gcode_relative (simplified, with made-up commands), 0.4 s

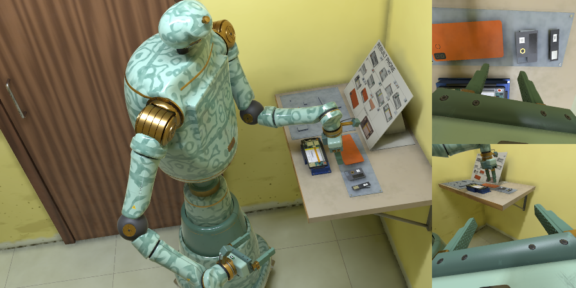R 322 -270 912, 46 88 -7, 87 -43 24, 110. L 478 214 890, 19 7 -98, 26 -97 -2, 56. Base. Camera 741 -1170 2285, -36 64 -68, 92 37 -14

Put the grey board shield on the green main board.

T2 G91 G1 X56.1 Y-19.6 Z-23.6 A4.5 B-15.7 C14.5 S55.7
